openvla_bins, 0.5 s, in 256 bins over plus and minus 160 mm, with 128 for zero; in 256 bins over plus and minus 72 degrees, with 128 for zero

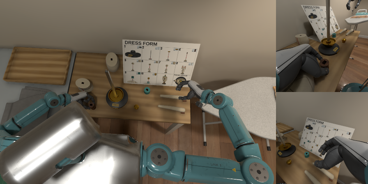R 214 6 920, -56 32 76, -10 -94 33, 32, tips 15 24 125, 24 70 125, 6 70 125. L -281 77 1080, 47 58 66, -58 77 -26, 13, tips 15 -27 124, 15 -66 125, 7 -44 71. Base. Camera 1095, -1 -33 -95

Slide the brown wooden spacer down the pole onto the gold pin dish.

128 128 128 128 128 128 85 128 128 128 128 128 128 128 128 128 139 99 74 128 128 128 0 128 128 128 128 128 128 128 128 126 128 128 128
